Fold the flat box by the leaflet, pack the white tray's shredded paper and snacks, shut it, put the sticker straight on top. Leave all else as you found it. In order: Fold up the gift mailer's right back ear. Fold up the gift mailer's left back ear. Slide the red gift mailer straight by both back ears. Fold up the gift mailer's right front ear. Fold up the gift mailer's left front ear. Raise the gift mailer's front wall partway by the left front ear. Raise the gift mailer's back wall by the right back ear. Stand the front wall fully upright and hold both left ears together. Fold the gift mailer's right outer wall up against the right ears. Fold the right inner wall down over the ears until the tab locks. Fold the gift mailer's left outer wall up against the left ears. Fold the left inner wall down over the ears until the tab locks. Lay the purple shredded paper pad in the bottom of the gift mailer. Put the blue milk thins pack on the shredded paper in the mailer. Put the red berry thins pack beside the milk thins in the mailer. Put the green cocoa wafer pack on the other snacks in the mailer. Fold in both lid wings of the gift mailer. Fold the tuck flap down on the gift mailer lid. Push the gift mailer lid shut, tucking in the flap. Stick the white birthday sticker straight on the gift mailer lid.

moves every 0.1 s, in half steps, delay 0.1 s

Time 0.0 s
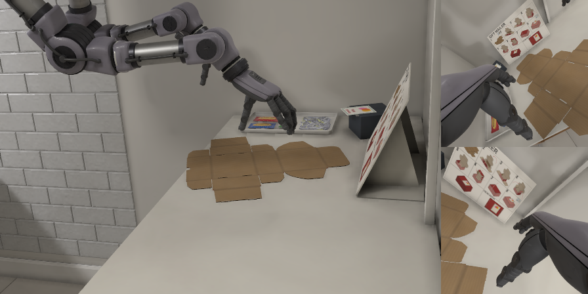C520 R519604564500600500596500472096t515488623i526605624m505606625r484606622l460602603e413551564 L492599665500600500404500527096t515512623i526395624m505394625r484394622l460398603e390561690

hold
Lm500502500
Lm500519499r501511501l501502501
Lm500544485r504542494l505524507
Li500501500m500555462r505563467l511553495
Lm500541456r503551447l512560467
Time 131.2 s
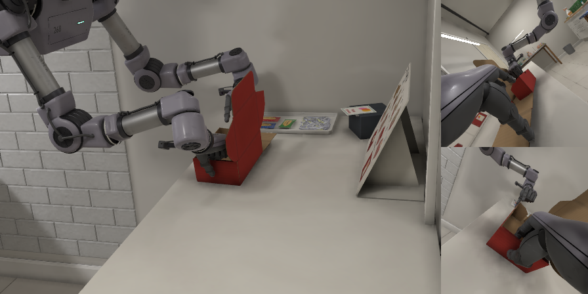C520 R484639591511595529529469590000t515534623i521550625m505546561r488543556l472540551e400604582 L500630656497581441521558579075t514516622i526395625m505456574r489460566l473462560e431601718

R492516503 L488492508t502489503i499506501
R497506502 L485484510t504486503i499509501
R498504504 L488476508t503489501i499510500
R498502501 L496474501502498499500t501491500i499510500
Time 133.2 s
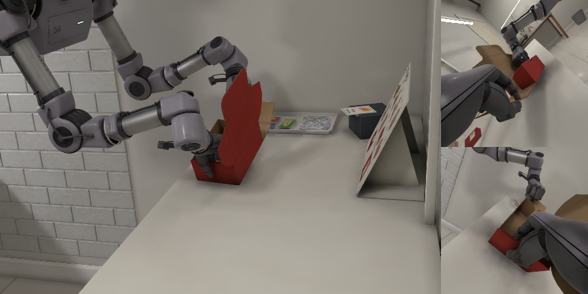C520 R483639591510595529530469590000t516533624i521550624m505546563r488543556l472540551e400604582 L503624650516590459509540591000t516464621i521449621m505456567r489460560l473462555e424605709

Lt500502502i500498502m500500499r500498500l500499499
Lm500500501r500499501l500500501
Lt500498500m500500502r500500502
Li500501500m500500503
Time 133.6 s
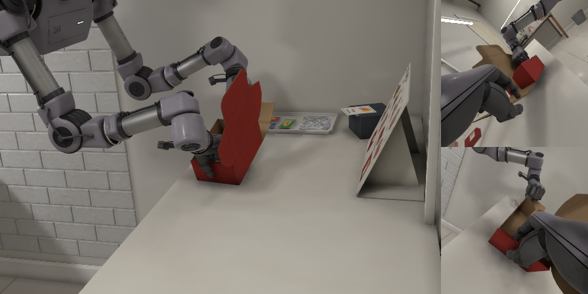C520 R483639591510595529530469590000t516533624i521550624m505546563r488543556l472540551e400604582 L503624650516590459509540591005t515470624i521443625m505456565r488458558l473461553e424605709

Lt500499500m500500503r500501502l500500502
Lm500500503r500500502
Lt500501500i500500501r500500503l500501502
Lm500500502l500501502
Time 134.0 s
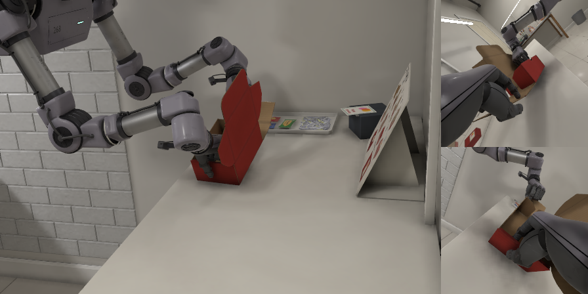C520 R483639591510595529530469590000t516533624i521550624m505546563r488543556l472540551e400604582 L503624650516590459509540591004t515469624i521443625m505456569r489459561l473461556e424605709

L502500499i500499500m500500502
L502500496r500501501
L502500496r500501501l500500501
Lm500500501r500500501
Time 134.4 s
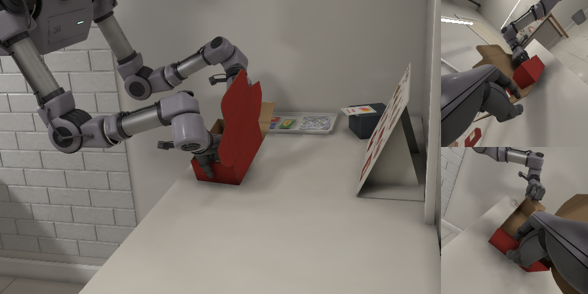C520 R483639591510595529530469590000t516533624i521550624m505546563r488543556l472540551e400604582 L504624650516590459509540591005t516470624i521443625m505456571r489459563l473462557e424605709

Lr500500501
hold
L499498503499500498500m500500501
L501494509496502498500
L503490519492502498500
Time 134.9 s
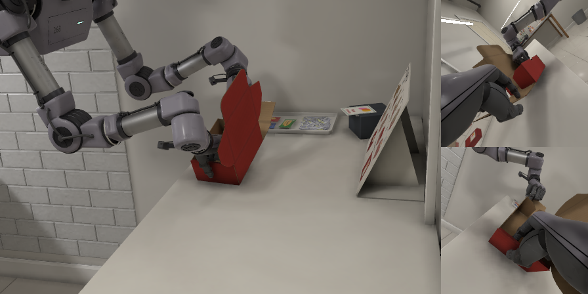C520 R483639591510595529530469590000t516533624i521550624m505546563r488543556l472540551e400604582 L504623650516589458510541591006t516470624i521442625m505456573r489460564l473462558e425605710

L508482526488502501500t499501501
L512476528488504503500
Rt501516494i499486493 L522472526486510504500t500503500i501492500
L530476521483516507500
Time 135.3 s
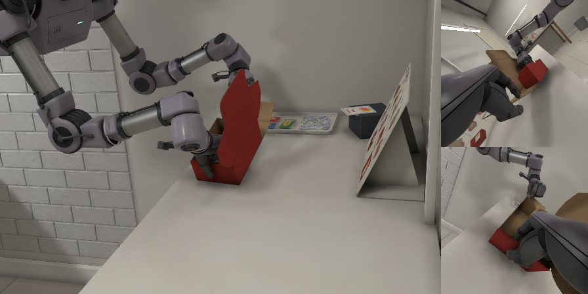C520 R483639591510595529530469590000t515533624i521550624m505546563r488543556l472540551e400604582 L506618655513585450512549586008t515471624i522441625m505456573r489460564l473462558e429602719

L538484511477518508500t500501500i500494501m500500501r500500502l500500502
L535490503477518508500t500501500
R500502500 Lt500502500i500498500m500500501l500500501
hold
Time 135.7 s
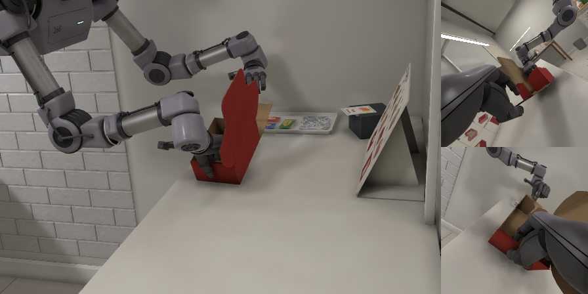C520 R483639591510595529530469590000t515533623i521550624m505546563r488543556l472540551e400604582 L513615656503578437519561577013t515473624i522434626m505456574r489460566l473462560e440596719

L497502499500500500500
hold
hold
R500500500
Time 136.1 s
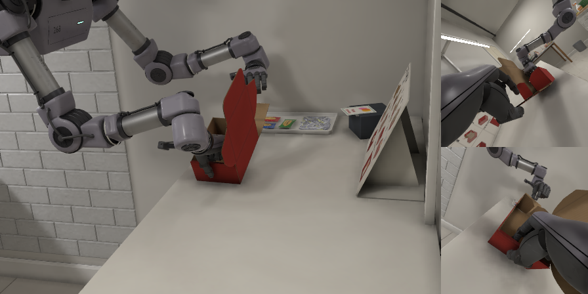C520 R483639591509595529530469590000t515533623i521550624m505546563r488543556l472540551e400604582 L513615656503578437519561577015t515475624i522433625m505456574r489460566l473462559e440596719

R502500499 L500502500
hold
hold
hold
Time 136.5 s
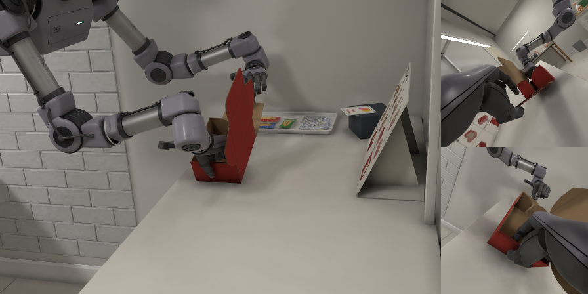C520 R483639591509595529530469590000t515533623i521549624m505546563r488543556l472540551e400604582 L513616656503578437519561577015t515475624i522433625m505456574r489460566l473462559e440596719

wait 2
R503500501
Rt503516495
R503500501
hold
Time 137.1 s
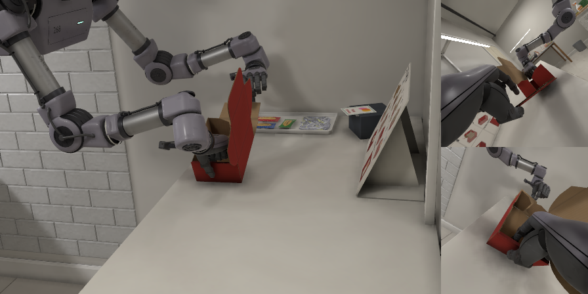C520 R484639591509595529530469590000t515533624i521549624m505546563r488543556l472540551e400603582 L513616656503578437519561577015t515475624i522433625m505456574r489460566l473462559e440596719

hold
Rt503514495i499489495 L497500502498488501500t500499500
R501500497t501506498i500495498 L493500504498476501500t500496500i500504500
R498502497t500499500i500501500 L487502506498472501500
L489502505497470499500t500496500i500504500
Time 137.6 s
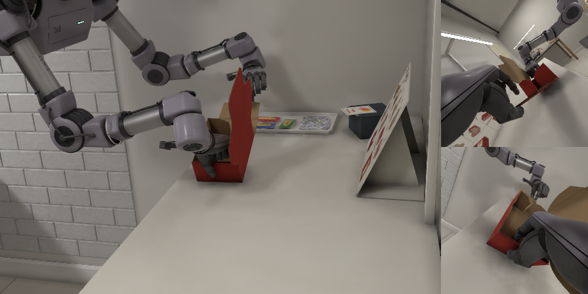C520 R484639591509595529530469590000t515533624i521550624m505546563r488543556l472540551e401603582 L512616657509577437510562578012t515473624i522434625m505456574r489460566l473462559e433598723

R499502496t500499500 L491500504497470499500t500497500i500504500
Rt500499500i500501500 L490500507497474499500t500497500i500504500
R499498496t500498500i500502500 L488502508497486499500t500497500i500505500
R499494498499502498500t501494500i501508500m500499502r500499502l500499502 L486506512496500501500t500497500i500505500
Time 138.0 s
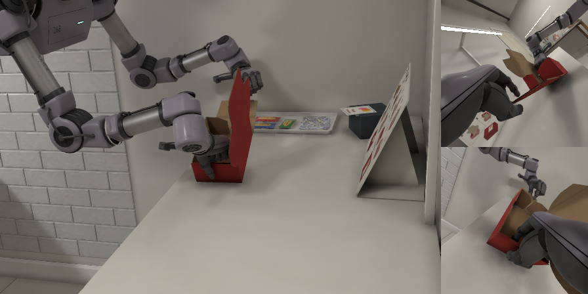C520 R484639590509595529530469590002t514531624i521551625m505546563r488543556l472540551e401603581 L510616658520576439496563577007t515469624i522439625m505456574r489460566l473462559e425600727

R502488499499504498500i501512500m500499505r500499505l500499504 L490512514494508499500t500497500i500505500
R500486500498504501500t500497501i501510501m500500506r500497506l500499504 L491520516494510499500t500496500i500505500
R501486502497506502500t500500501m500500506r500498506l500499505 L493528514497508499500t500496500i500505500
R501488504497506502500t500502501i500502501m500500505r500499505l500499504 L496536512500506500500t500496500i500505500
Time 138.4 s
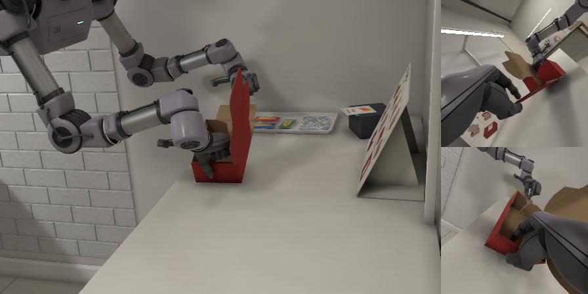C520 R484637590510595528531470590012t515526624i522562625m505545567r488541560l473539554e400604581 L508618661519574436498566575000t515466624i521445626m505456574r489460566l473462559e424599731

R500488507494508502500t500502500m500499504r500500504l500499504 L498542511503506501500t500496500i500504500
R501490509494508502500m500499503 L500546507503506501500t500497499i500504498
R502494511494510502500m500499502 L502546506506504501500t500493497i499508496m500500498r500500498l500500498
R504496509495510503500 L503544505506504501500t501489496i499511495m500500497r500500497
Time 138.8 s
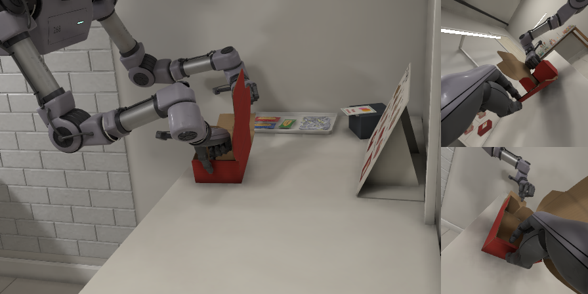C520 R484635591510597524537474589011t515528625i522564626m505544573r489540566l473538559e399604585 L507627663516575436501565576000t515464625i521448626m505456574r489460566l473462559e425600730

R504498509495508503500 L501538502504504499500i499507496m500500497l500500497
R504500509497506502500 L501534497506504498500t502483495i499509496m500500497r500500497
R500500507496504501500 L501526497507502500500t502484496m500500497r500500497l500500498
L501518497506502501500t502485496m500500497l500500498
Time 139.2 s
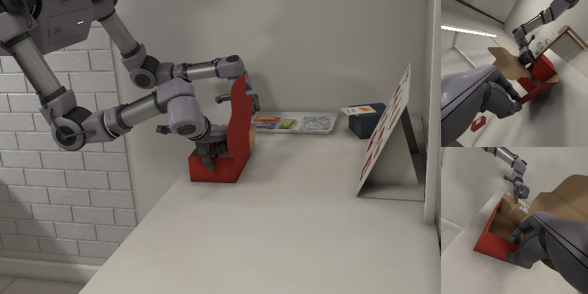C520 R485635593510598520543478587011t515528625i522564626m505543574r489540566l473538559e399604590 L508636663514577438504562578000t514464624i520452625m505456570r489460562l473462556e427601725

R499500503498502501500 L499508498m500500497r500500497l500500498
R501502502 L500504500502500499500
Lm500500497r500499497l500499498
R500500500 L500500500
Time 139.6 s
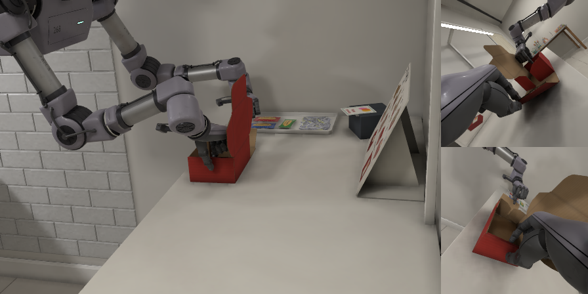C520 R485635593510598518544479587011t515528625i522564626m505543574r489540566l473538559e399604591 L508638663514578439504561579000t514464625i520452625m505456567r489460559l473462554e427601724

R499500498t500502500i500498500 Lt503481493i499511495m500500497r500499498l500499498
R489502498t500505500i500495500 Lt504475490i499517492m500499498r500499499
R480504499500498500500t500505500i500495500 Lt504474489i499518491r500499499l500499499
R481504501t500505500i500494500 Lm500499499r500499499l500499499
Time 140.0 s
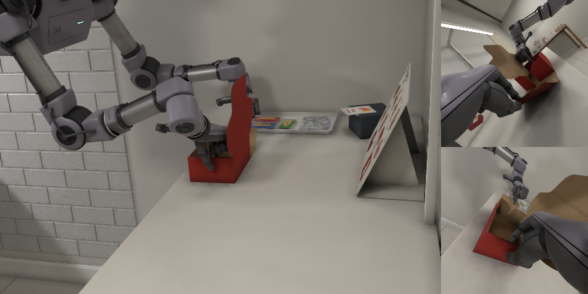C520 R484635593510598518544479587008t515530625i522562626m505543574r489540566l473538559e398605591 L508638663514578439504561579000t515463625i520452625m505456564r488458557l473461552e427601724

R488502501t500505500i500494500 Lt503476490i498520490r500499499
Rt500505500i499494500
Rt500500499i499494500
R500500500t500502499i500496499
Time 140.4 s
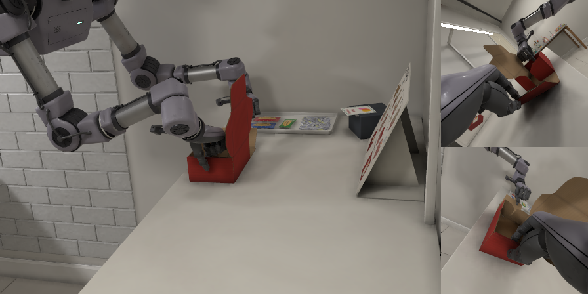C520 R481635593510598518544479588000t515535625i521555626m505543574r489540566l473538559e396606591 L508638663514578439504561579000t514462624i521450625m505455563r488457556l472460551e427601724

Rt501510497i499491496m500500499r500500499l500500499
R506500498t502519494i499484492m500500497r500500497l500500497 L506500498
R514500496t503522492i499481490 L514500496
R524500493t503520492m500500497r500500497 L524500493
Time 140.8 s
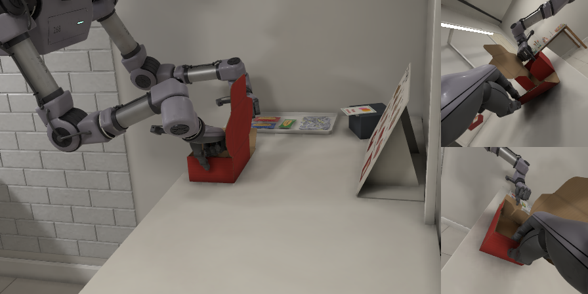C520 R482635593509598518544479588000t514538624i521553625m505543572r489540564l473538558e397605591 L508638663514578440504561579000t514461624i521450625m505455563r488457556l472460551e428601723

R529500493t503520492i498479489m500500497r500500497l500500498 L531500492
R527498494m500500497l500500498 L526500492
R521500496m500500497r500500497l500500498 L520500494t504477491
R511506498m500500497r500501497l500501498 L511500498
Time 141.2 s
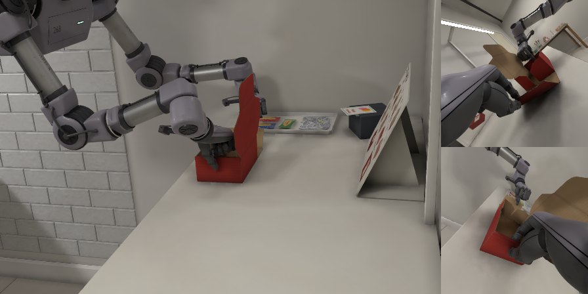C520 R487635592509598518544479588000t514538624i521553625m505543569r489540561l473538555e401604589 L513638661514578439504561579000t514461624i521450625m505455563r488457556l472460551e433600720

R503510501
R500508500m500500497r500501498l500501498
hold
hold
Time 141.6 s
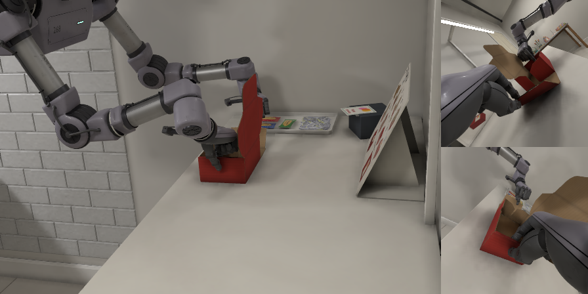C520 R488636591510598518544479588000t514539624i521553625m505543566r488541558l473539553e402603589 L515638661514578439504561579000t514461624i521450625m505455563r488457556l472460551e434599719

R498510501i498479490m500501498r500501499l500501498 L497498492511500495500t502488496i499511495
R498514501 L493494483521498488500t500501500i500501500
L489486469525498483500i500499500
R498514501 L486482461525498483500
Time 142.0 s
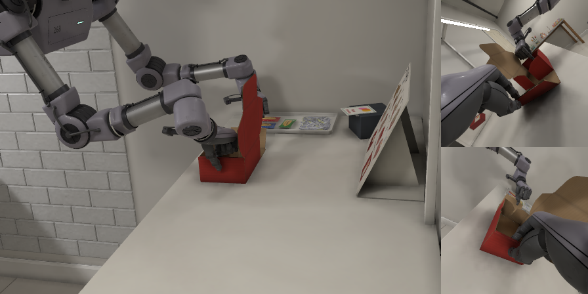C520 R488636591510598518544479588000t514539623i521553625m505544563r488542556l472540551e402603589 L514637660518582446506554584000t514462624i521450626m505455563r488457556l472460551e432601718

L486484454525498483500t500499499i500498500
L484488451525500483500t501499499i501496500
L483494446524500482500t501502499i501490500m500500501
Rt503517493i498478489r500501499 L484500451524502482500t502506499i502480500m500501505r500502505l500501504
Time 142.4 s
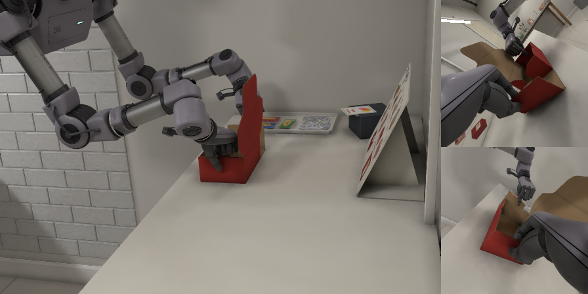C520 R488636591510598518544479588000t514539623i521554626m505544563r488542556l472540551e402603589 L512634651529588462511537592000t513466624i520452625m505455563r488457556l472460551e425605707

L483508453526502481500t502510500i502482499m500502507r500503506l501502505
L487512458524502482500t502514500i501487500m500502508r500503507l501502506
L487512463516502487500t502516499i501492500m500500506r500501505l500501504
L490510471506502494500t502516499i501492501r500500504l500500503
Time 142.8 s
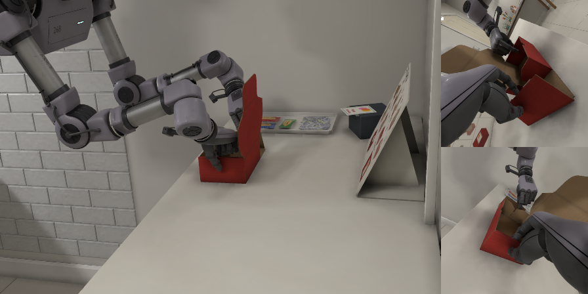C520 R488636591510598518544479588000t515539623i521554626m505544563r488543555l472540551e402603589 L509636642541588477516518597016t515476624i522432625m505457570r489460562l473462556e418607688

L492510477499500498500t502512499m500499502
L494508480496500501500t501507499i500497500l500500501
L497504488496500501500t500501500i500503499m500500501
L500500493496500501500t500489501i500508499m500500499r500500499l500500499
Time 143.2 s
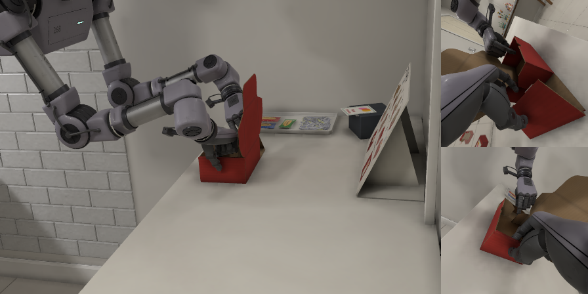C520 R489636591510598518544479588000t514539623i521554626m505544563r488543555l472540551e402603589 L508637637543587477517517597037t516493623i523425626m505456573r489460566l473462559e415607682

L499500496t500487501m500500498r500499498l500500498
Lm500500497
Lt500491500m500500497r500500497l500500498
Lt500491499i500502499m500500497r500500497l500499498
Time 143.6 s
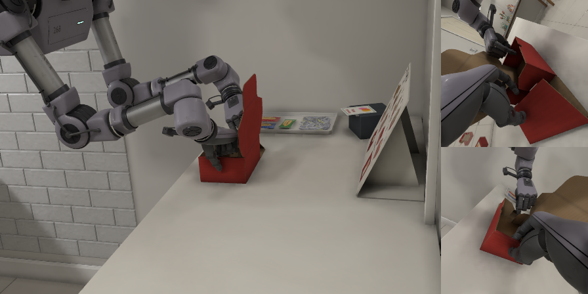C520 R489636591510598518544479588000t514539623i521553626m505544563r488543555l472540551e402603589 L508637635543587476517519597024t515484624i522433625m505456572r489459564l473462557e415607682

Lt500491499i500503499m500500497l500500498
Lt500497500i500498500m500500497r500500497l500500498
Lt500501500i500495501m500500497r500499498l500499498
Lm500500499
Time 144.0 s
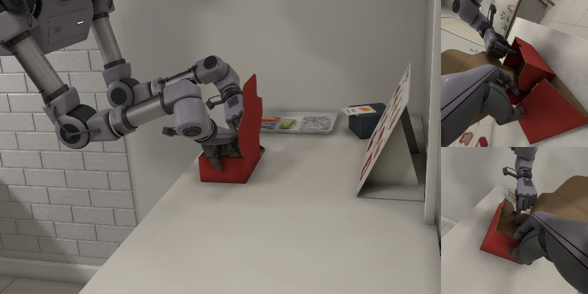C520 R489636591510598518544479587000t514539623i521553626m505544563r488543555l472540551e402603589 L508637635543587476517519597015t515476623i522435624m505456568r489459561l473462555e415607682

Li500497501l500499500
Rt504517494 Lt500502501i500497501m500500502r500500501l500500501
Lm500500502r500501502l500501502
Lm500500503r500501503
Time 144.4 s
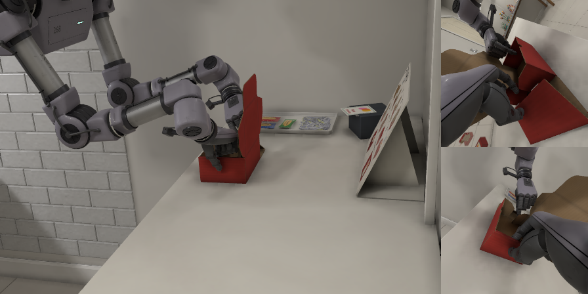C520 R489636591510598518544479587000t515539623i521553626m505544563r488543555l472540551e402603589 L508637635543587476517519597021t515478624i523429625m505456568r488459560l473461555e415607682

Lt500501500i500499500
Lt501499500i500508499l500500501
Lt501498500i499509499
L499502503i499508499m500500499r500499499l500500499
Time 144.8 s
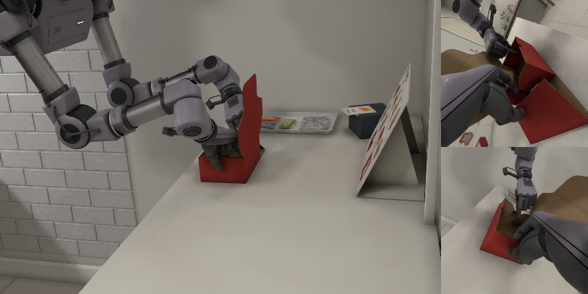C520 R489636591510598518544479588000t515539623i521553626m505544563r488543555l472540551e402603589 L508637635543587476517519597018t515479624i522434625m505456570r489459562l473462556e415607682

L500500507500502500500t501496499i500505499m500500498r500499498
L501498512500504500500i500503500
L501494516500504500500t501497500i500503500m500500498l500499499
L502494518500504500500t500498500r500500499
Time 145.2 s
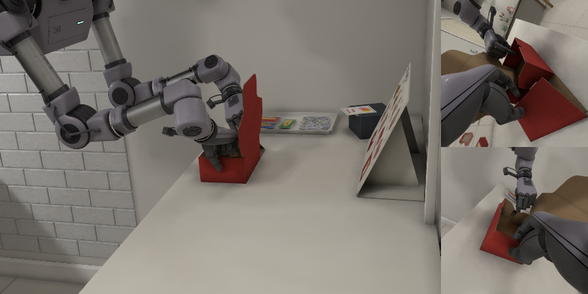C520 R489636591510598518544479588000t515539623i521553626m505544563r488543555l472540551e402603589 L508637637542587475519519596012t515475623i522439625m505456568r488459560l473462555e416607684

L502494518499506503500t500497500i500502500
Ri498477488 L504492517t500497500i500502500
L504492517501502502500i500502500
L502494518503502501500t500497499i500503499m500500499r500500499l500500499
